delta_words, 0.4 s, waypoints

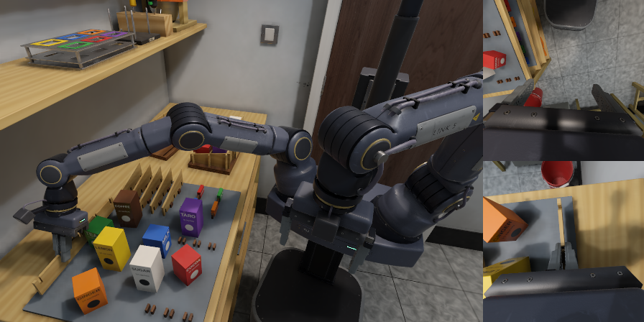R -421 596 419, -7 93 -36, -98 0 20, 6. L 151 387 296, 0 100 0, 90 0 -44, 110. Base. Camera 655, 3 57 82, 100 -5 0

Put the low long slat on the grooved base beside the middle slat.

R right 1 up 73 away 4 close 5 L right 0 B500500500
